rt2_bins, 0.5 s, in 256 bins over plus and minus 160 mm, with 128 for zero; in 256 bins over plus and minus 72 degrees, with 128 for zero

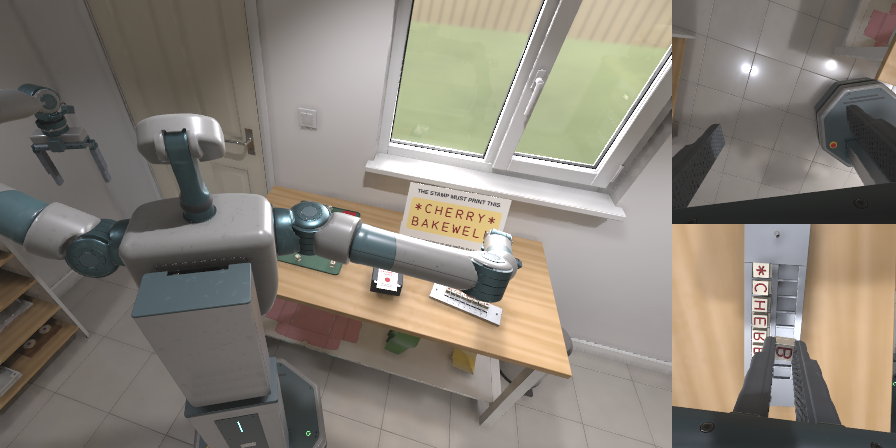R 102 -838 108, 0 1 -100, -73 68 0, 18. L 475 439 458, 0 0 -100, 0 -100 0, 128. Base. Camera -543 -174 1112, 72 -16 -67, -18 -98 4

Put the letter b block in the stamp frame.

0 100 94 99 128 128 132 255 128 127 128 128 128 128 0 128 128 128
